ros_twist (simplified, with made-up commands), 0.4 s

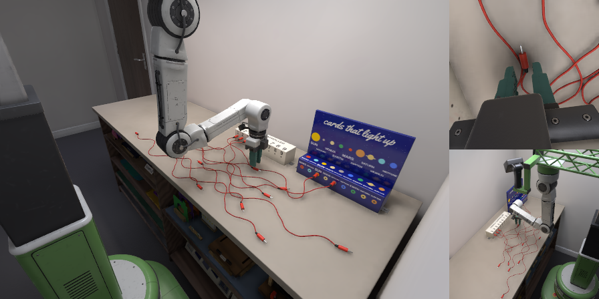R 613 -83 42, 0 -1 -100, -98 -18 0, 25. Base. Camera -31 -629 576, 57 66 -50, 76 -65 0

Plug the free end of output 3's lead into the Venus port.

twist: {linear: {x: -0.002, y: -0.001, z: -0.036}, angular: {x: -0.10, y: 0.00, z: 0.03}}
gripper: {position: 0.015}
cmd_vel: {linear: {x: 0.000, y: 0.000}, angular: {z: 0.000}}
